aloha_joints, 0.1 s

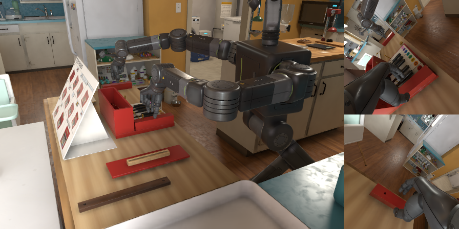R joints 104 45 -120 42 75 -70 80, 612 -589 933, 0 0 -100, 25 -97 0, 45, tips 15 17 124, 23 77 125, 6 77 125, -10 40 66, -21 39 60. L joints 94 23 -90 96 88 -53 -8, 476 -56 948, 12 2 -99, -18 98 0, 43, tips 15 -18 125, 24 -76 125, 7 -76 125, -10 -40 67, -21 -39 59. Torso joints 264. Base. Camera 617 968 1416, -19 -89 -42, -98 21 1
[1.639, 0.395, -1.564, 1.675, 1.529, -0.923, -0.137, 0.45, 0.015, -0.018, 0.125, 0.024, -0.076, 0.125, 0.007, -0.076, 0.125, -0.010, -0.040, 0.067, -0.021, -0.039, 0.059, 1.807, 0.778, -2.087, 0.737, 1.307, -1.220, 1.390, 0.47, 0.015, 0.017, 0.124, 0.023, 0.077, 0.125, 0.006, 0.077, 0.125, -0.010, 0.040, 0.066, -0.021, 0.039, 0.060, 0.264, 0.000, 0.000, 0.000]

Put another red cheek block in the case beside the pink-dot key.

[1.638, 0.395, -1.564, 1.674, 1.529, -0.923, -0.137, 0.46, 0.015, -0.018, 0.125, 0.024, -0.076, 0.125, 0.007, -0.076, 0.125, -0.010, -0.040, 0.067, -0.021, -0.039, 0.059, 1.760, 0.760, -2.075, 0.695, 1.309, -1.190, 1.389, 0.47, 0.015, 0.017, 0.124, 0.023, 0.077, 0.125, 0.006, 0.077, 0.125, -0.010, 0.040, 0.066, -0.021, 0.039, 0.060, 0.264, 0.000, 0.000, 0.000]
